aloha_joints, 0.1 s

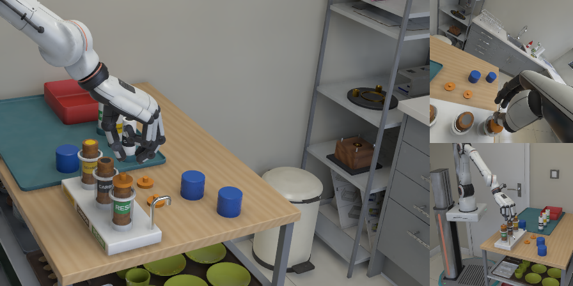R joints 41 2 125 9 19 -23, 487 -328 201, 0 -1 -100, 82 -57 1, 19, tips 21 46 176, 34 86 178, 8 86 178, -14 57 94, -31 55 85. Torso joints 556. Base. Camera -385 -1318 915, 67 58 -46, 68 -73 8
[0.722, 0.041, 2.176, 0.160, 0.324, -0.407, 0.14, 0.021, 0.046, 0.176, 0.034, 0.086, 0.178, 0.008, 0.086, 0.178, -0.014, 0.057, 0.094, -0.031, 0.055, 0.085, 0.556, 0.000, 0.000, 0.000]

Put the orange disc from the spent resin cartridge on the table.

[0.793, 0.021, 2.192, 0.365, 0.379, -0.734, 0.14, 0.021, 0.047, 0.176, 0.034, 0.086, 0.178, 0.008, 0.086, 0.178, -0.014, 0.057, 0.094, -0.030, 0.056, 0.085, 0.556, 0.000, 0.000, 0.000]
